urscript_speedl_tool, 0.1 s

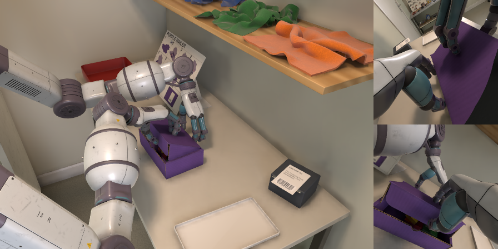R -89 653 866, 26 95 16, 82 -30 48, 50, tips 21 22 153, 30 92 155, 6 94 155. L 6 710 957, -8 100 -4, -52 0 86, 75, tips 22 -10 153, 29 -106 155, 6 -106 155. Base. Camera 779, -1 58 82, 100 1 0

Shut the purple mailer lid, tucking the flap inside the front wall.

speedl(in_tool([-0.001, -0.045, 0.032, -0.29, 0.02, -0.01]), a=5) # right
rq_move(150) # right
set_thumb([0.006, -0.013, 0.002]) # right
set_index([0.000, 0.000, 0.000]) # right
set_middle([0.000, 0.000, 0.000]) # right
speedl(in_tool([0.000, 0.000, 0.000, 0.00, 0.00, 0.00]), a=5) # left
rq_move(95) # left
set_thumb([0.000, 0.000, 0.000]) # left
set_index([0.012, 0.004, -0.003]) # left
set_middle([0.000, 0.000, 0.000]) # left
set_base([0.000, 0.000, 0.00])
